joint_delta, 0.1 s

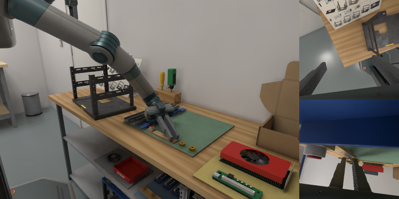R joints 63 22 -124 42 -127 89 143, 636 -550 832, -10 -91 -41, 99 -11 0, 19. L joints 108 68 -81 116 -72 110 -128, 472 400 1306, 0 0 -100, 0 -100 0, 128. Torso joints 865. Base. Camera 204 -1102 1219, 48 82 -31, 86 -50 0

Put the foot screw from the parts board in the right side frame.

R510510499524499509506500 B500500500
